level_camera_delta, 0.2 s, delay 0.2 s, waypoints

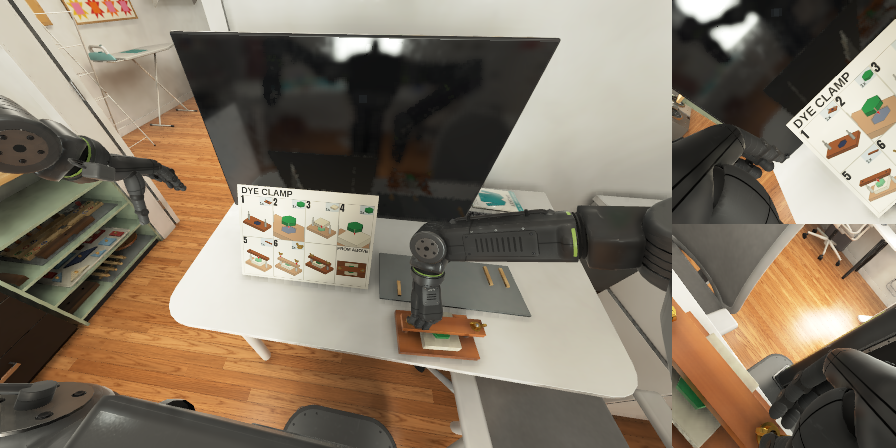R 204 531 222, -2 98 20, 8 21 -98, 13, tips 13 26 104, 17 51 105, 3 52 105, -11 53 102, -23 54 92. L -334 282 333, 0 100 0, -17 0 -99, 81, tips 13 10 103, 18 -89 104, 3 -90 105, -11 -90 102, -24 -88 86. Base. Camera 664, 0 72 70, 100 0 0

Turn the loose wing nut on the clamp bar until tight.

R500520500500486500500t500501500i500500500m500500500l500499500 L501500500500500500500 B500500500
